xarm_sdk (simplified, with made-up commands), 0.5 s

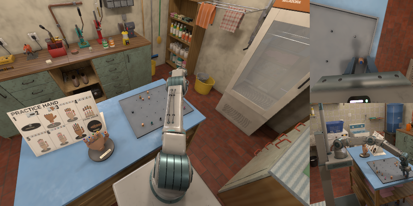R 630 -465 30, 23 5 -97, 28 -96 1, 33. Base. Camera -8 109 776, 58 -35 -74, -51 -86 0
arm.set_servo_cartesian([630.0, -464.8, 29.9, 179.3, -13.5, 16.4])
arm.set_gripper_position(256)
base.move(0.0, 0.0, 0.0)

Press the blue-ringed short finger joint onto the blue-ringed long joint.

arm.set_servo_cartesian([629.6, -464.0, 50.6, 179.3, -13.5, 16.7])
arm.set_gripper_position(1)
